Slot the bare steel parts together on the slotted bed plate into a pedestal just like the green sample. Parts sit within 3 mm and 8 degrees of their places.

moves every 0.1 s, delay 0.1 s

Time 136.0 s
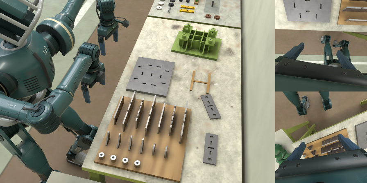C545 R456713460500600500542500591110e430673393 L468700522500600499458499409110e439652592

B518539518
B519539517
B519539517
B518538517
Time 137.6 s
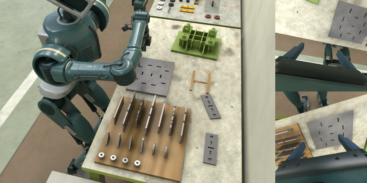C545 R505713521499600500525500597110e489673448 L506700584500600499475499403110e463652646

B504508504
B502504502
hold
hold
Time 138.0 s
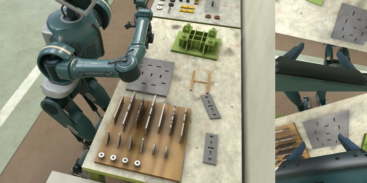C545 R508713525499600500524500597110e492673452 L507700588500600499476499403110e464652649

hold
hold
R495502488500505500460 L504501504500495500500
R490503475500511500460 L508501508500490500500
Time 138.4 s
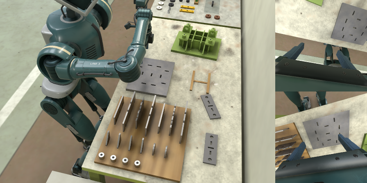C545 R508713524500600500524500597110e492673452 L507700588500600499476499403110e464652649

R487504466500516500460 L511501511500486500500
R485505461500518500460 L513502513500483500500
R483506459500519501460 L514503515500482500500
R483505458500519501460 L514503514501482500500
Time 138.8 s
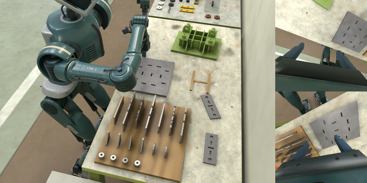C545 R503715511500600501544499590081e487674438 L512700592500600499495499400110e464653650

R484505458500519500460 L515502515501482500500
R484505458500519500463 L514502514501482500500
R483506458500519501500 L514502514500482500500
R483505458500519501500 L514502515500482500500
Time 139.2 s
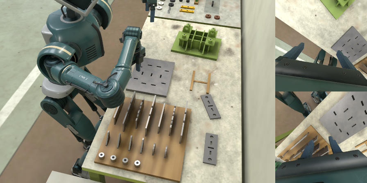C545 R496717492500600501568499573045e476677420 L518701598500600499523499403110e464654650

R483505459499519501500e462503468 L515503515501482500500
R484505459499519501500e458503469 L515503514501482499500
R484505458500519500500e454506472 L514504514500482499500
R483505458500519500500e452507476 L513506514500482500500
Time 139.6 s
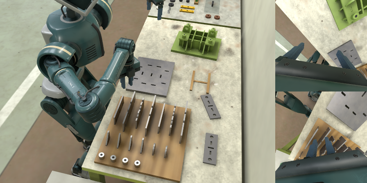C545 R488720474500600501586500551026e459679406 L524703605500600500548500412110e465653650

R483505458499519501500e452507480 L514507514501482500500
R484506458499519501500e451508484 L515509514501482500500
R484506458500519500500e448508488 L513512514500483500500
R484506458500519500500e447505492 L511515512500485500500
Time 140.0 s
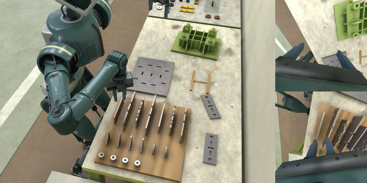C545 R481722456500600501597500524026e437682396 L531706611500600500570500429110e466652649

R483506459500519501500 L508517508500490499500
R483508459499519501500 L505518505501494499500
R484511460499518500500 L502512502
R486513464500516500500 L501506500500499500500
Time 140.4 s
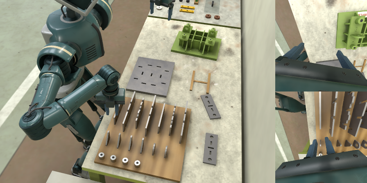C545 R474725438499600501600501495026e414685394 L534713615500600500581500442110e468654649

R490515473500512500500 L500502500
R494515484499507500500
R497510493499503500500
R499505498
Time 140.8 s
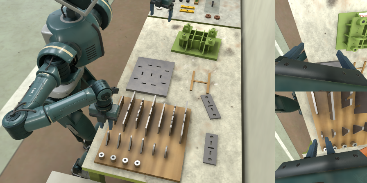C545 R470731426500600501597500477026e401686396 L534714615500600500582500443110e468654650

hold
hold
hold
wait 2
R504507501
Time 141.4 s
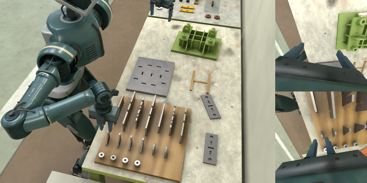C545 R469732425500600501597500477026e400686396 L534714615500600500582500442110e468654650

R507515501500501500500
R505521500
R502523500
R500519500
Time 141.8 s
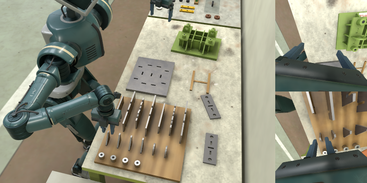C545 R471738426500600501597501476026e402687396 L535714615500600500582500442110e468654650

R500513500
R500506500
hold
hold
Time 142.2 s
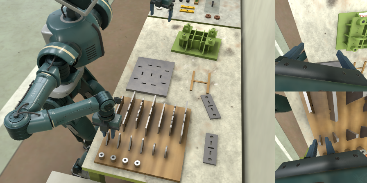C545 R471744426500600501597501476026e402687396 L534714615500600500582500442110e468654650

R500500500500500500474
hold
hold
hold
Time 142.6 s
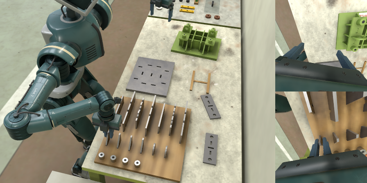C545 R471744426500600501597500476008e402687396 L534714615500600500582500442110e468654650

hold
hold
R502499500
R502491500
R502481501
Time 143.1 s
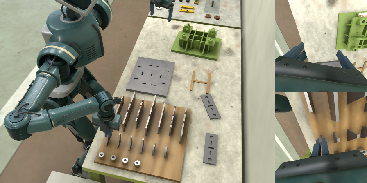C545 R471744426499600501597501476005e402687396 L534714615500600500582500442110e468654650

R504468507500502499500
R505460516500506500500
R509463529500511500500
R512473541500515500500
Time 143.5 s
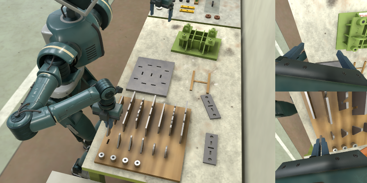C545 R473730431500600501595500470005e406686395 L534714615500600500582500442110e468654650

R514483548500518501500e553491499
R515491550500519500500
R514496551500519500500
R514499551501519500500
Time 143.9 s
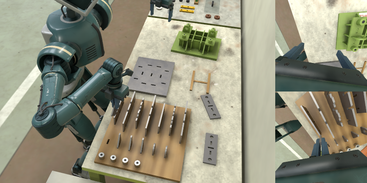C545 R479723451500600500584500446005e428683395 L534714615500600500582500442110e468654650

R515500551501519500500
R515500550500519500500e557489524
R514500550500519500500e553487528
R515500551500520499500e551488534
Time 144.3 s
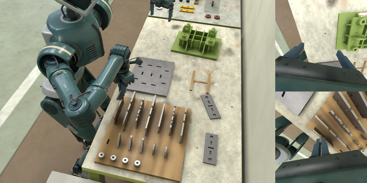C545 R485723473499600500566501425005e454679403 L534714615500600500582500442110e468654650

R515500551500519499500e547489537
R515500551501519500500
R515500550501519500500
R515500550500519499500
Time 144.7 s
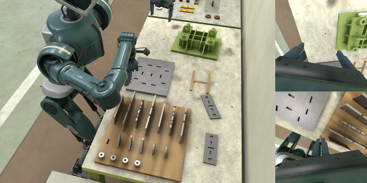C545 R491723495499600500542501409005e474674419 L534714615500600500582500442110e468654650

R514500550500519499500
R515500551501519500500
R515500550501519500500
R515501550500519499500
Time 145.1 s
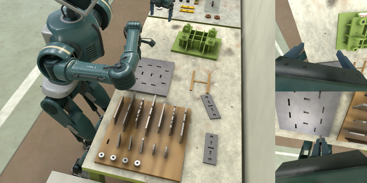C545 R497724518499600500515500401005e488671440 L534714615500600500582500442110e468654650

R515505550500519499500
R515509549501519499500
R514517544501517500500
R512523536501514500500
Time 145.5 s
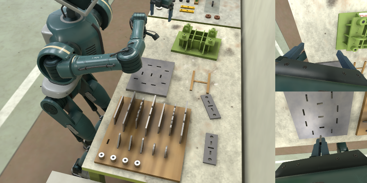C545 R503727539500600500487500401005e494670462 L534714615500600500582500442110e468654650

R508524522501509499500
R504521509
R502514502500501500500
R501506500
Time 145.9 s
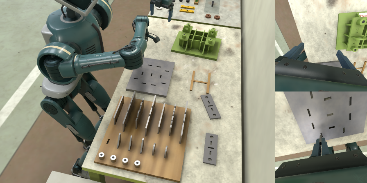C545 R505736547500600500476500403005e495675473 L534714615500600500582500442110e468654650

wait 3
R500500500
hold
hold
R500501499
R501503499
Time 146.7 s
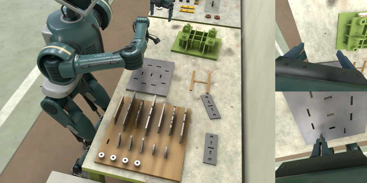C545 R506737547500600500476500403005e495676473 L534714615500600500582500442110e468654650

R502505498
R502505498501499500500
R502505498
R502505498
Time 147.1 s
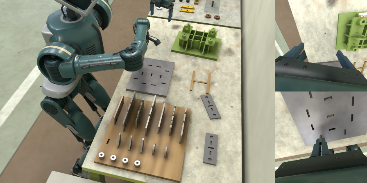C545 R506739547499600501476500403005e496677472 L534714615500600500582500442110e468654650

R501505499
R500504500
R500502501
R500503503
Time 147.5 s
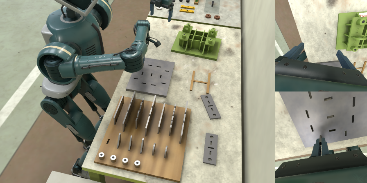C545 R507741546500600501476501403005e496678472 L534714615500600500582500442110e468654650

R501503504
R501503504
R500502501
R499504499501500499500
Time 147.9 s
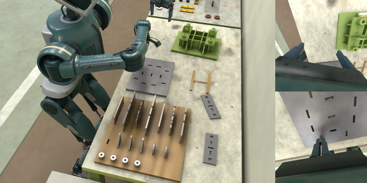C545 R507741547499600500476500403005e496678473 L534714615500600500582500442110e468654650

R499505499
R500505499
R500505500
R500504500
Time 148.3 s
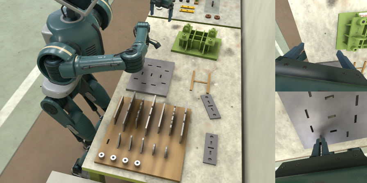C545 R507744547500600501476501403005e496679472 L534714615500600500582500442110e468654650

hold
hold
R500500500
hold
hold
L500500500
R500500500500500500511
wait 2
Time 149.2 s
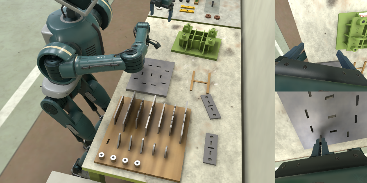C545 R507744547500600501476501403008e496679472 L534714615500600500582500442110e468654650

hold
R500499500500500500506
R500488500
R500474499500500500504
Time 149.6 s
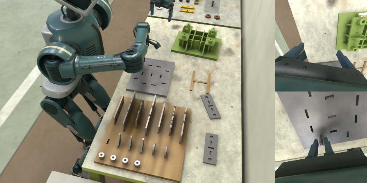C545 R507744547500600501476501403020e496679472 L534714615500600500582500442110e468654650

R498463491500497500500
R496459481500493500500
R493468468500488500500
R491482457500484500500
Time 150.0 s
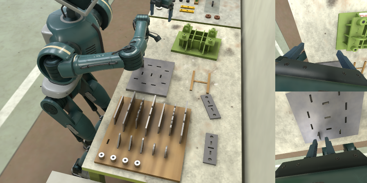C545 R506732544500600501479501402026e495672468 L534714615500600500582500442110e468654650

R491493451500482500500
R490499449500482501500
R490502449499482501500
R490502450499482500500
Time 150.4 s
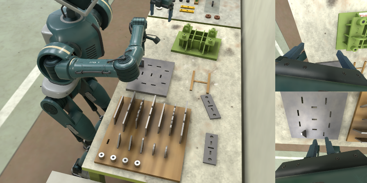C545 R502725523501600502506502400026e490671447 L534714615500600500582500442110e468655650

R490501450499481500500
R490501450500481501500
R490502450500482501500
R490501450499482500500
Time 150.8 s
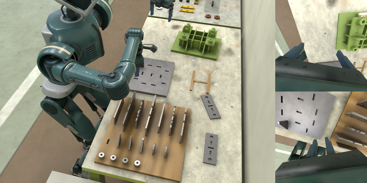C545 R499725504501600501530501405026e481674427 L534714615500600500582500442110e468655650

R490501450499482500500
R490501450499482500500
R490501450500482500500
R490500451500482500500
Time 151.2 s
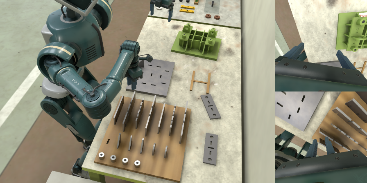C545 R494725479501600501558501418026e464678409 L534714615500600500582500442110e468655650

R490500450499482501500
R490501450499481501500
R490501450499481500500
R490500451500482500500
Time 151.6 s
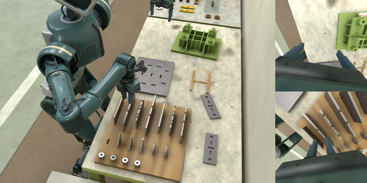C545 R490726457500600501578501437026e443682398 L534714615500600500582500442110e468655650

R491500450500482500500
R491502450499482500500
R491507454499483500500
R492511460500484500500
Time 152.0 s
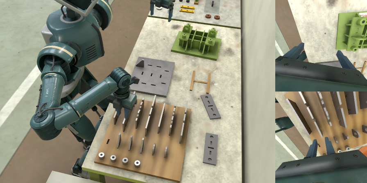C545 R486726436500600502592500460026e424685394 L534714615500600500582500442110e468655650

R495515472500489500500
R497517485499494500500
R499513495
R500506499
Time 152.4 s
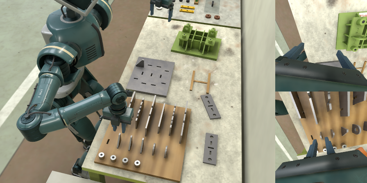C545 R483732423500600502597500476026e414687394 L534714615500600500582500442110e468655650

R500502500
hold
hold
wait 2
R500507501
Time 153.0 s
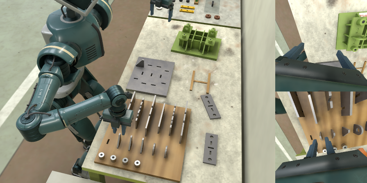C545 R483734423500600501597500476026e413687394 L534714615500600500582500442110e468654650

R500514501
R499519500
R500520500
R500517500
